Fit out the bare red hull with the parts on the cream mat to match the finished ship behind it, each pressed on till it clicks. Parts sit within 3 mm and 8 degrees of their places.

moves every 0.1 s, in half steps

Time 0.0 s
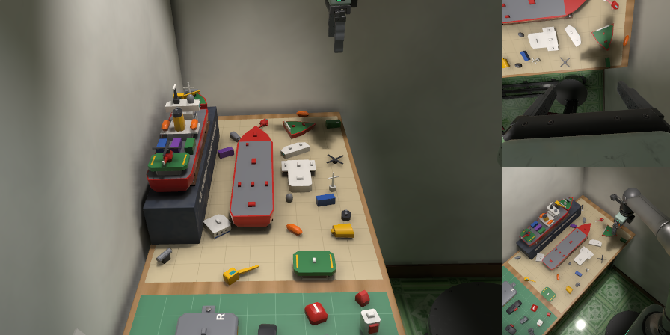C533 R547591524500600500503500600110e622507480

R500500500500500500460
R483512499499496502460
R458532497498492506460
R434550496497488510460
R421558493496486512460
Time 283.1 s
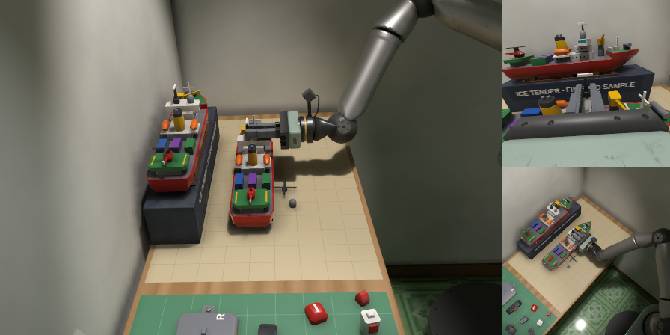C533 R489633494400500503503501600013e598566526

R500508500
hold
hold
R500510500
R500518500
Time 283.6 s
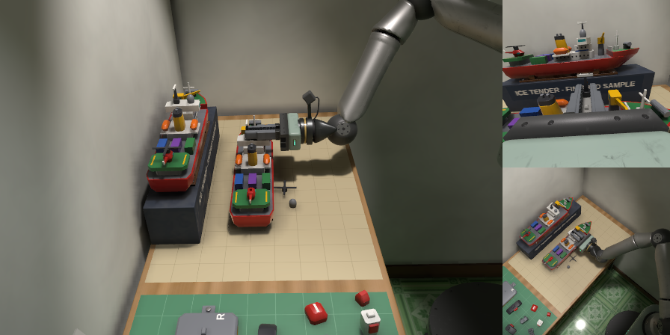C533 R489634494400499503503500600013e598567526

R500526500
R500530500
R500534500
R500538500
hold
hold
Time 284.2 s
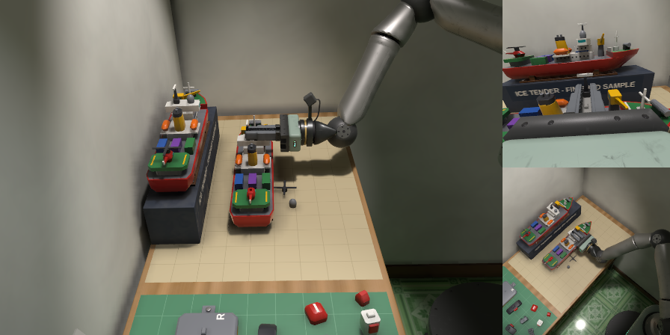C533 R489634494400497503503500600013e597569526

R500524500
R500510500
R500502500
R500496500
R500494500500502497500
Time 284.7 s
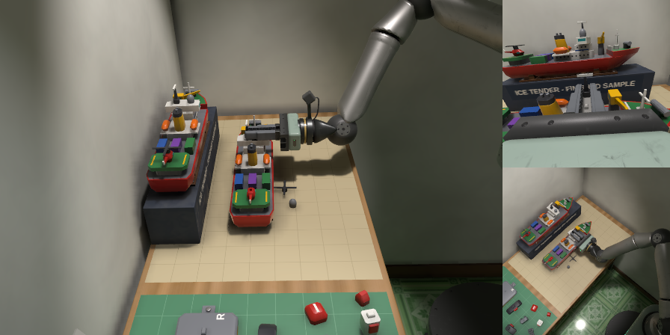C533 R489634494400500503503500600013e598566526

hold
R501498498500500500500
hold
hold
R500496500
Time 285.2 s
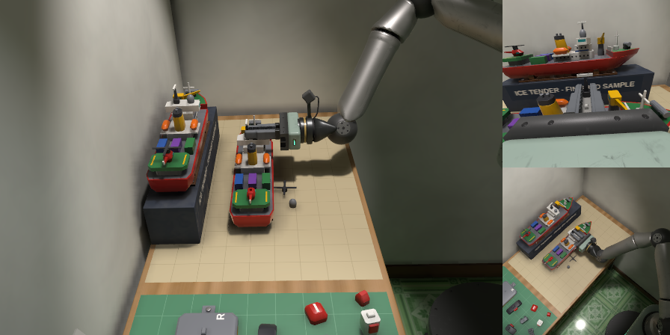C533 R489633494400501504504500600013e597566526

R500494500
R502494501
R502494501
hold
hold
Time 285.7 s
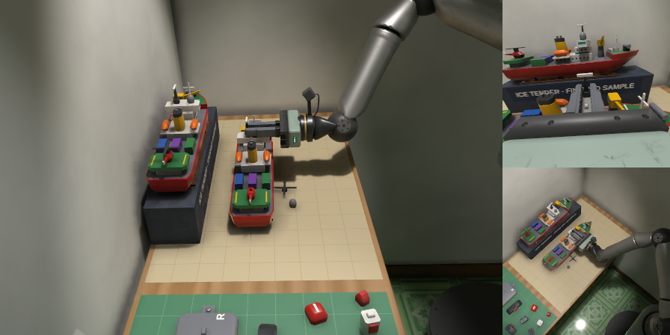C533 R489632494400501504504500600013e598564526

hold
R500502500
R500504500
R500506500e501510506
R500508500
R500508500
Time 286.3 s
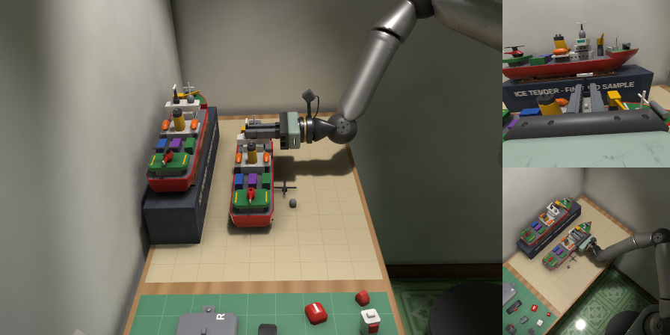C533 R489633494400500504504500600013e598566526

R501510498
hold
hold
R500504500500500497510
hold
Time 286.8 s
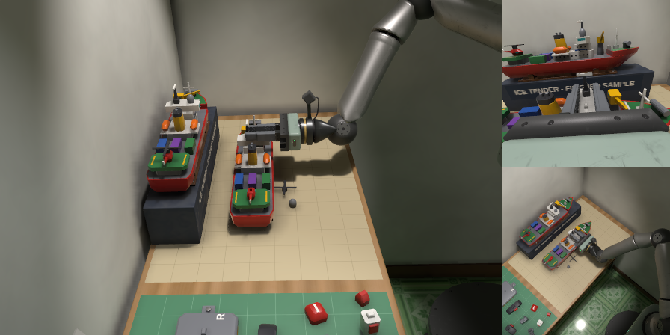C533 R489634494400501504504500600023e598567526

hold
hold
R501502498
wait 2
R527502499500500497500
R551502497498500490500
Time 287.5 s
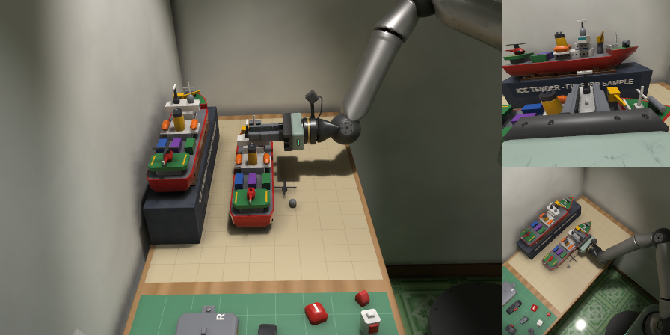C533 R491634493400502504504500600023e598565527

R541500500493500471500
R514498501489500453500
R500498500488502444500
R497496500488504442500
R496496502489504440500
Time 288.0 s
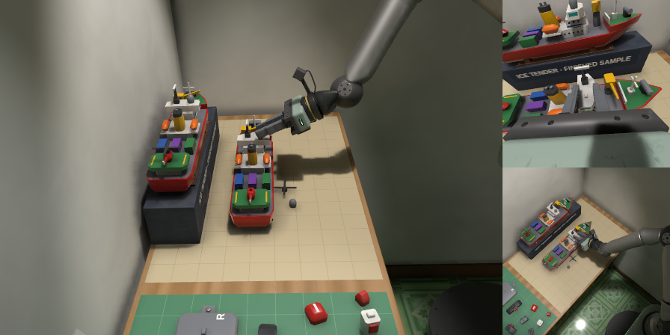C533 R496634494412548504508507599023e604541517

R496496502490504443500
R497494500492506450500
R498494499493506458500
R498492499492504462500
R499492502493506458500
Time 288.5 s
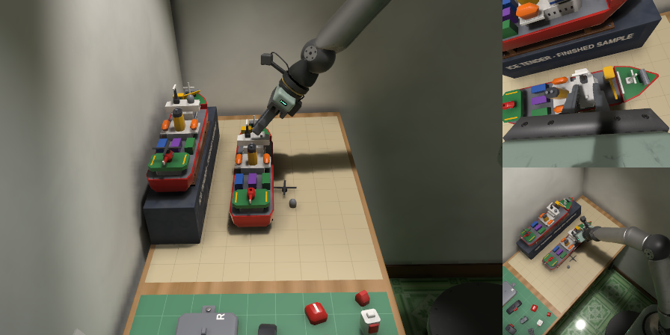C533 R495632494440580501516510598023e598525486

R500488500494506454500e456510382
R500488497496508451500e456530421
R505492507497510443500e447552452
R503500503495508442532e440572475
R503514503497508446500
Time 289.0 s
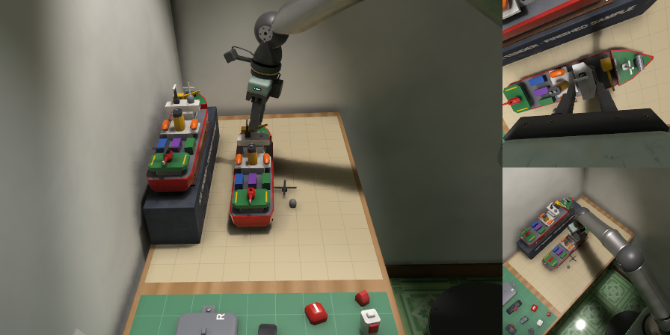C533 R495629494485599500526504596053e585535466

R505532504498508458500
R504546501500504477500
R503544503
R502524501
hold
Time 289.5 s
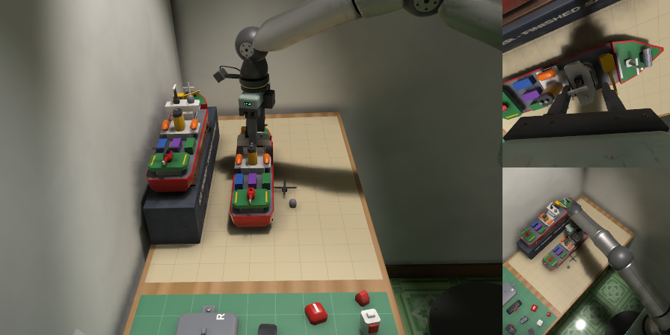C533 R496638494500600500529500596055e577548467

hold
hold
R499506502498500499500
R499512502
R500514500
R501512498
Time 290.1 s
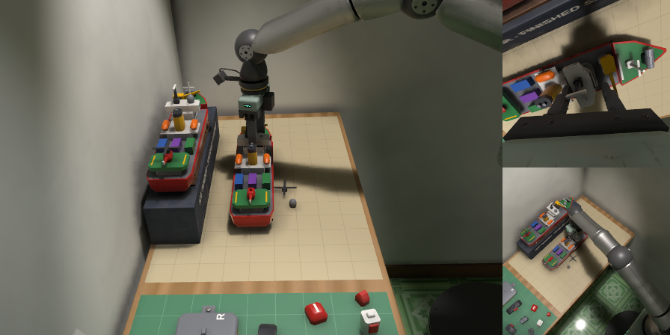C533 R496639495500600500529500596055e576549467

R500512500
R499510502
hold
hold
R500512500
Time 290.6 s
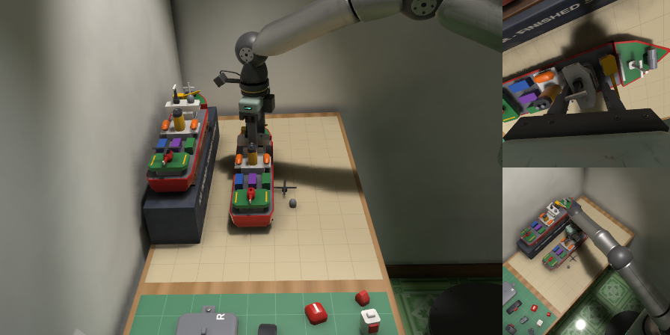C533 R496641494500600499529501596055e576550468

R500518500
R500526500
R500532500
R500536500
R500540500
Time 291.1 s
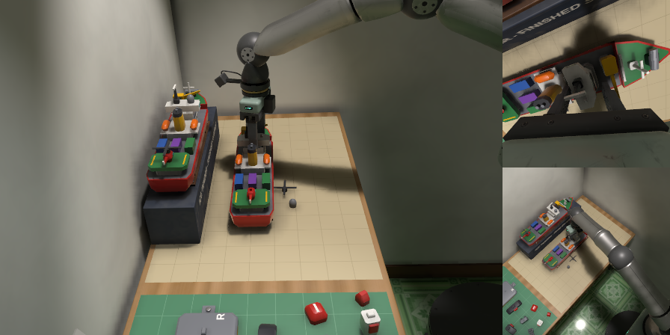C533 R496641494499600498529503596055e576550468

hold
hold
R500522500
R500508500
R500506500
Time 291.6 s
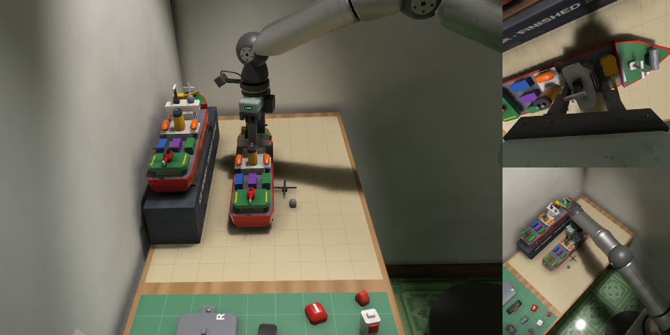C533 R496641494500600498529502596055e576550469

R500506500
hold
hold
R500480500
R500452500
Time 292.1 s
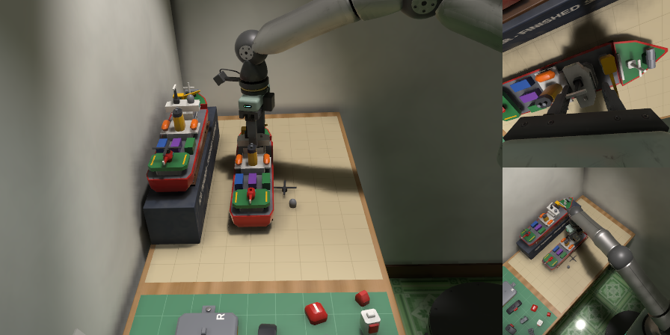C533 R496638494500600499529501596055e576549468

R503434493502498501500
R511438480500496500500
R528462453500488500500
R544488427500480500500
R551510415501480498500
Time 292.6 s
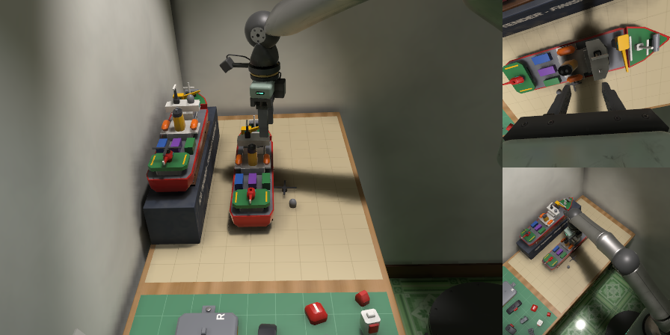C533 R503627482500600500519501598055e583536462

R547530422501482498516
R534558442500484500500
R522580464500490500500
R514584480498496499500
R509570486498496499500
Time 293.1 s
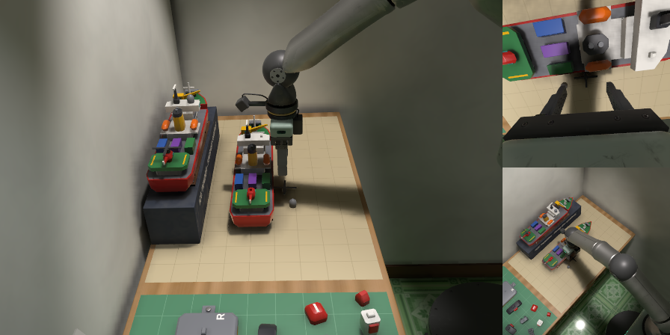C533 R511645471500600500509500600071e584535455

R504540495500498500500
hold
hold
hold
R501518498
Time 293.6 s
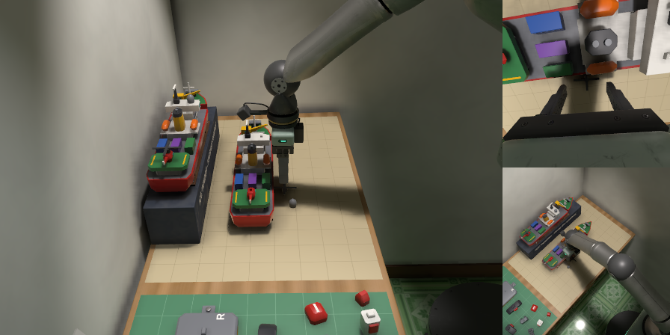C533 R511649470500600500508500600071e583537455

R501536498500502500500
R500544500
R500540500502500501493
R500532500
R500524500
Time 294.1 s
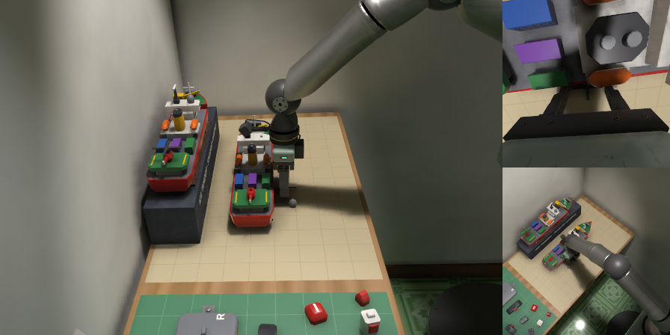C533 R511659470500600500509500600064e579542455

R500512500
hold
R500500500
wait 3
R500500500500500500495
hold
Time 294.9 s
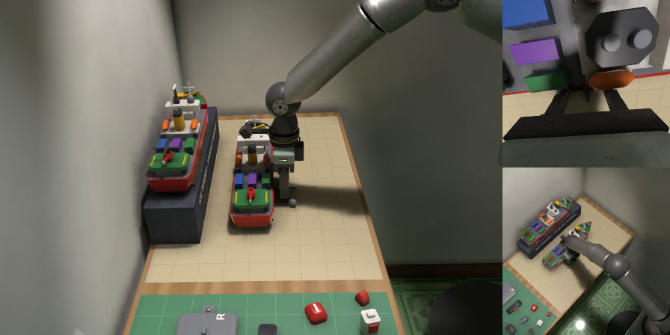C533 R511660470500600500509500600059e579543455

R500500500500500500495
hold
hold
R500500500500500500495
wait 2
R518492499e508486493
R531480500e519468492
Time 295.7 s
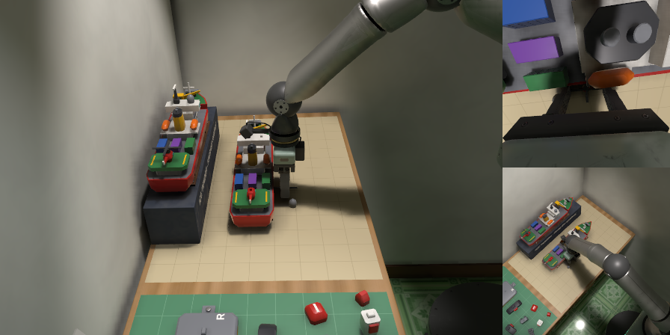C533 R513660470500600500509500600057e580542455

R523454498e525460495
R507430498e529458495
R495410493e531458494
R486402486e530462491
R471408469498498499500e520478485
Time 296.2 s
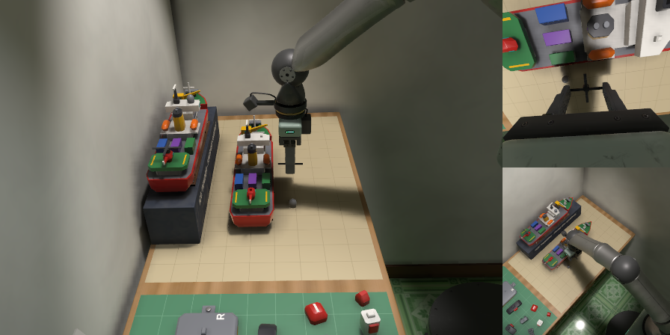C533 R514640468499600500509500600057e588531453

R458424450
R442452435500496500500
R431478423
R426496420500496500500
R431506423500494500500
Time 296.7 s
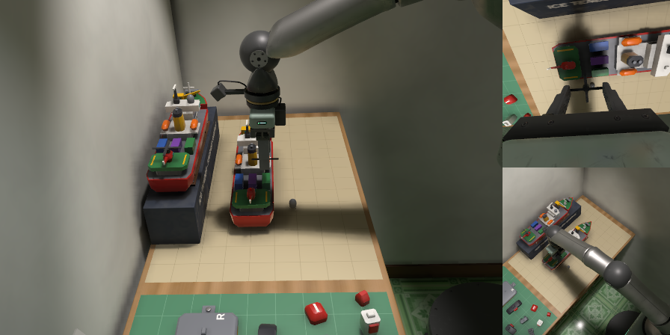C533 R498628450500600500505500600057e583539446

R455524448
R479540475
R493530492
hold
R500500500500500500495
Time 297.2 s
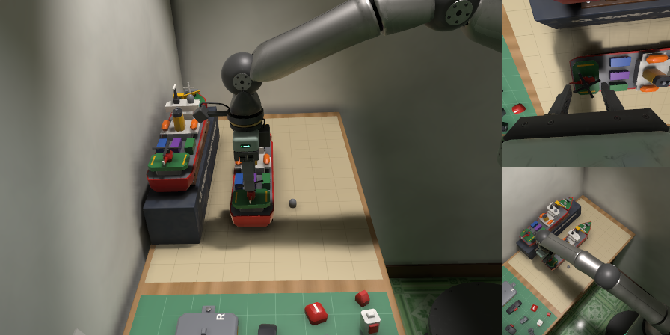C533 R492634442500600500504500600053e578548443

R499500502
R499502502500500500495
hold
R500500500500500500495
hold
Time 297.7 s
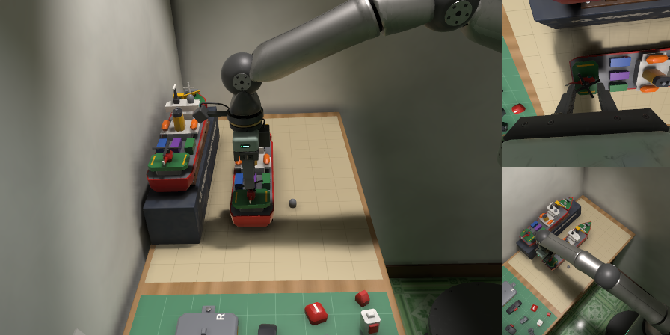C533 R491634442500600500504500600039e578548443

R500500500500500500495
hold
R500500500500500500495
hold
R500500500500500500495
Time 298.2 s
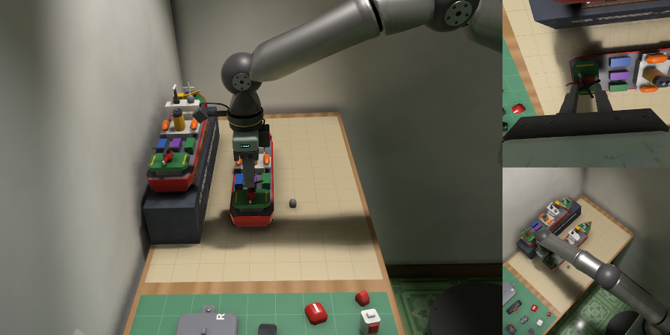C533 R491634442500600500504500600029e578548443

hold
R500500500500500500495
hold
R500500500500500500495
hold
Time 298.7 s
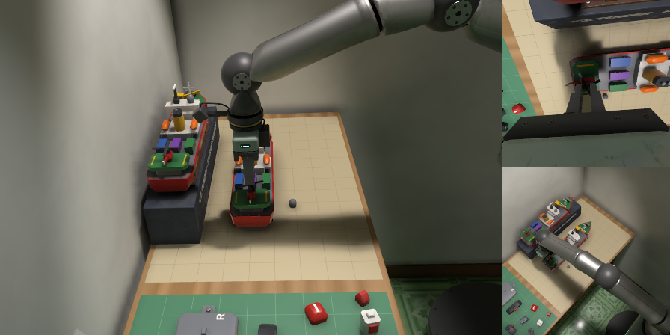C533 R491634442500600500504500600014e578548443

R500500500500500500496
hold
R500500500500500500497
hold
R500500500500496500540
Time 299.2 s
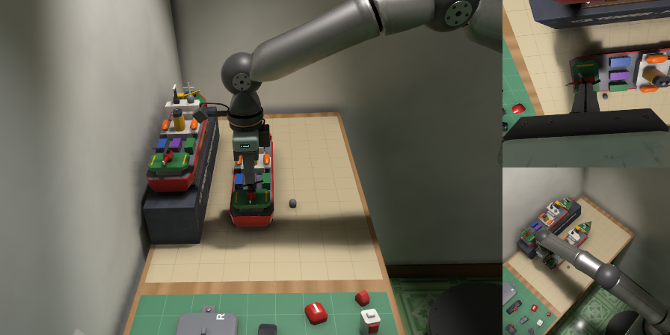C533 R491634442500600500504500600002e578548443

R500500500500484500540
R500500500500474500540
R500500500500466500528
R501500498500464500500
R502498501500468500500
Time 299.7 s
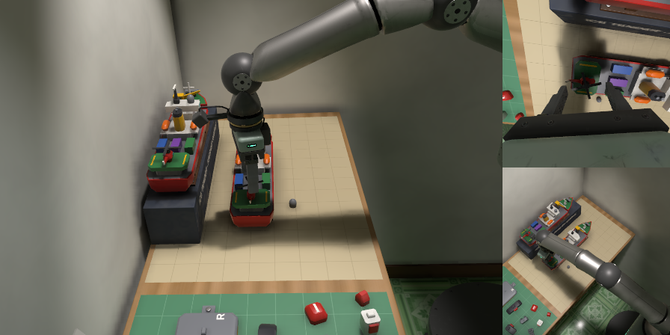C533 R491634442500600500482500598068e578548445

R502500501500476500500
R500500500500488500500
hold
R500500500
hold
R500504500
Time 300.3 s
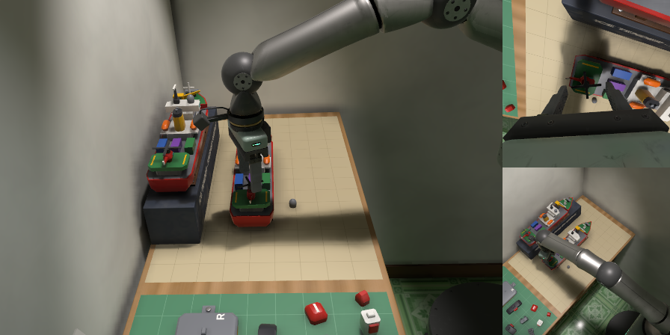C533 R492634442500600500468500595068e578548446

R500512500500498500500
R500516500500496500496
R500514500
R500508500
R500504500
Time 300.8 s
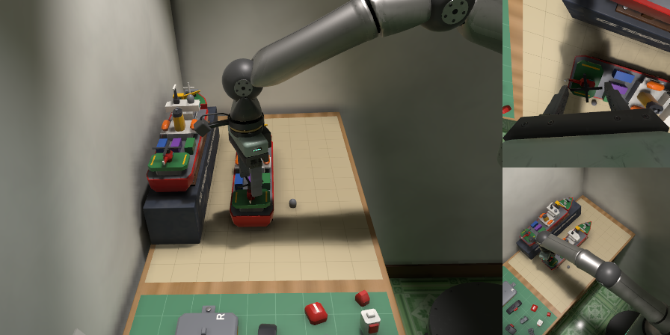C533 R492637443500600500466500594064e577549446

hold
hold
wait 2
R500500500500500500497
hold
R500500500500500500497
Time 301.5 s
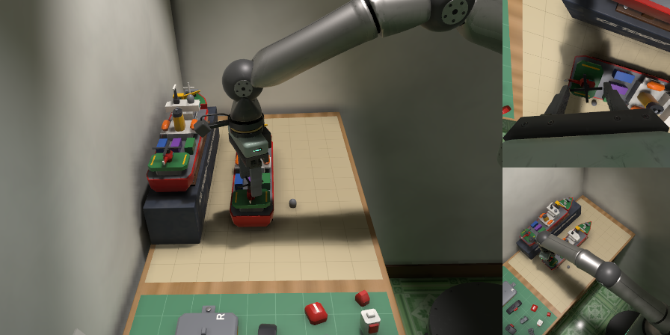C533 R492637443500600500466500594061e577549446

hold
R500500500500500500497
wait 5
R500500500500518500500
R500500500500538500500
R500500500500548500500
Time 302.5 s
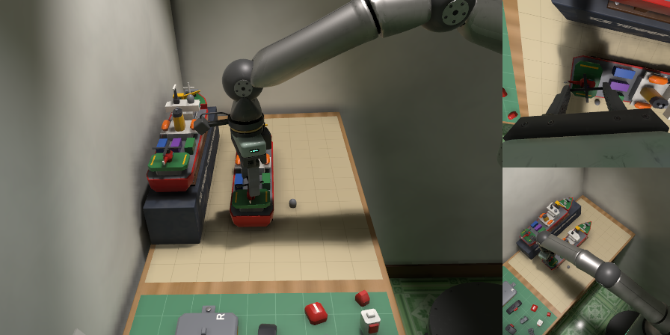C533 R492637442500600500475500597058e577549445

R500500500500548500500
R500502500500530500500
R500504500
R500506500500502500500
R500506500
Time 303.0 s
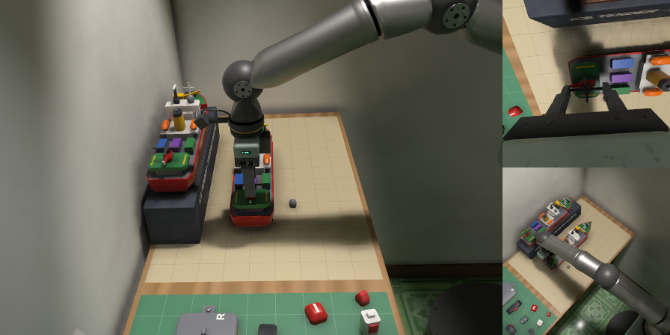C533 R492638442500600500503500600058e577549444

hold
hold
R500502500500500500507
hold
hold
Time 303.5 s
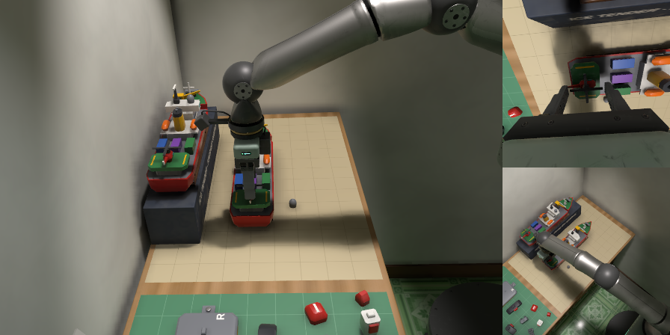C533 R492638442500600500503500600065e577550444

hold
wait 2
R500488500
R500478500
R500480500
R500488500
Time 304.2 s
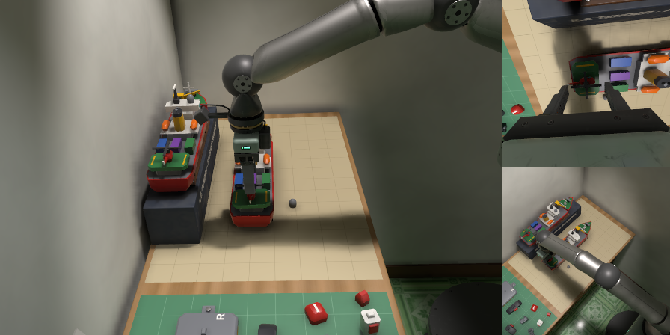C533 R492635442500600500503500600065e578548444

hold
hold
R500500500500500500460
R500500500500500500460
R500500500500500500460
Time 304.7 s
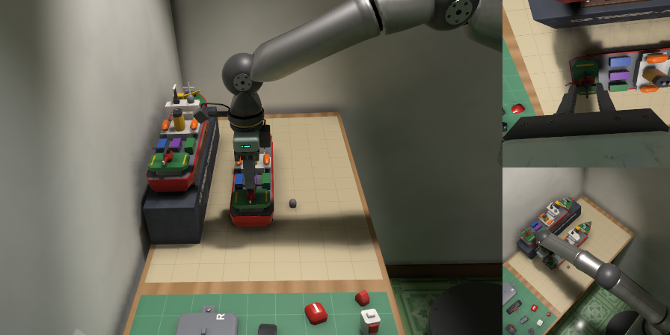C533 R492634442500600500503500600025e578548444

R500500500500500500466
hold
hold
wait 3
R500502500
R500504500
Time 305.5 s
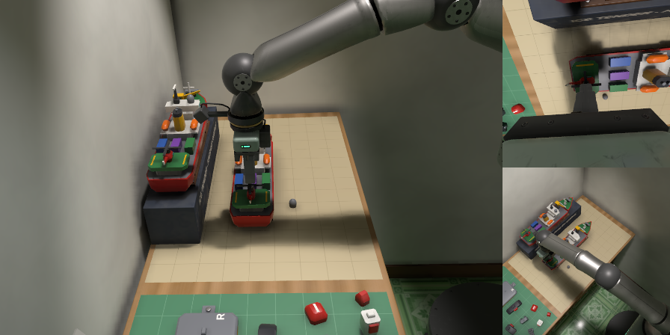C533 R492634443500600500503500600000e578548444

hold
hold
hold
R500506500
R500510500
R500510500
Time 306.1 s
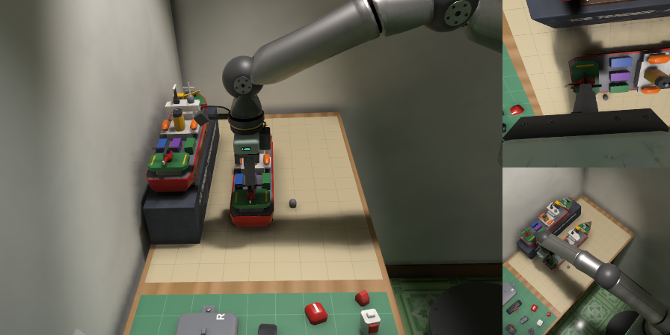C533 R492636443500600500503500600000e577549444

R500508500
R500508500
R500506500
R500506500
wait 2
R500512500
R500518500
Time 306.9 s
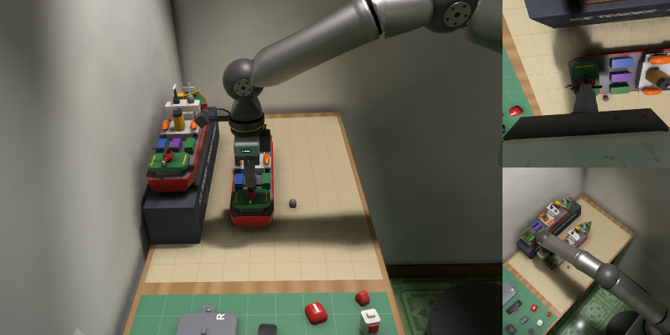C533 R492637443500600500503500600000e577549444

R500526500
R500530500
R500536500
R500540500
hold
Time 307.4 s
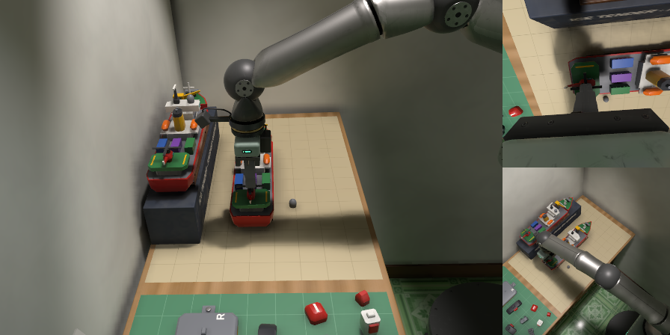C533 R492637442499600500503500600000e577549444

hold
R500524500
R500510500
R500508500
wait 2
R503484503
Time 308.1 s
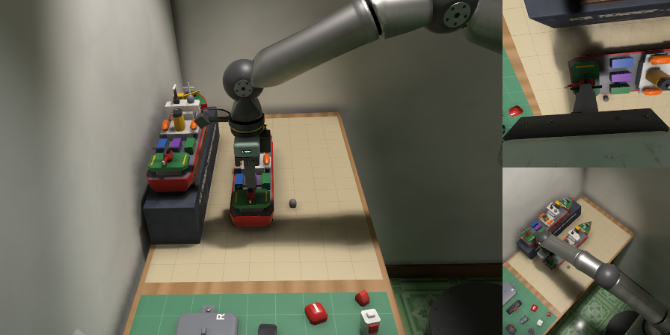C533 R492637443500600500503500600000e577549444

R514464509500498500500
R542466521500496500500
R569490535500494500500
R577508542500494500500
R575522540500494500531
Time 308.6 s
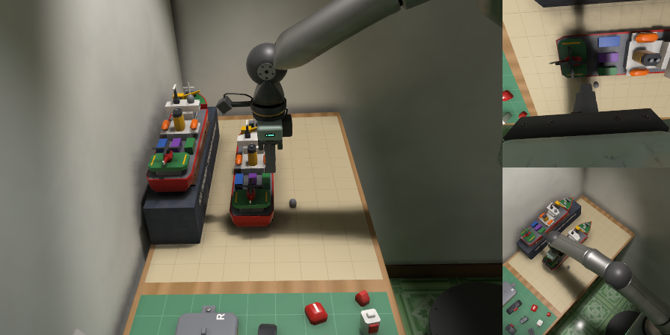C533 R505633450500600500500500600000e586534446

R557548531
R539570521500498500500e496506499
R521574512501498498500e485520496
R513560506e482522501
R505534504e489514501
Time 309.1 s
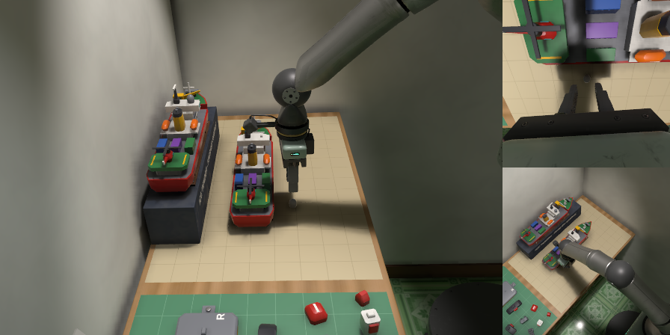C533 R515649455500600500497500600031e586534448

R502512501
hold
hold
R498514499499482502500
R498530499499466502500
